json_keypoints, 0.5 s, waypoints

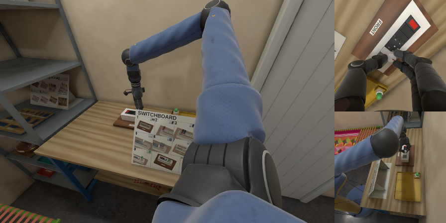R 676 -615 127, 3 -5 -100, 83 -56 5, 13, tips 0 -18 175, 15 18 177, -15 18 177. Head -58 36. Camera 103 -82 649, 43 -68 -59, -84 -54 0
{"arm": {"points": [672.0, -609.4, 246.8, 662.3, -605.8, 126.1, 689.5, -624.3, 127.8], "thumb": [0.0, -17.5, 175.3], "index": [15.2, 17.8, 177.2], "middle": [-15.2, 18.0, 177.1]}, "head": [-1.004, 0.625]}

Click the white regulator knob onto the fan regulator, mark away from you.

{"arm": {"points": [691.4, -596.6, 238.6, 688.0, -596.0, 118.3, 704.5, -607.2, 119.4], "thumb": [0.0, -1.4, 168.2], "index": [15.2, 2.1, 170.5], "middle": [-15.2, 5.4, 172.2]}, "head": [-1.002, 0.625]}
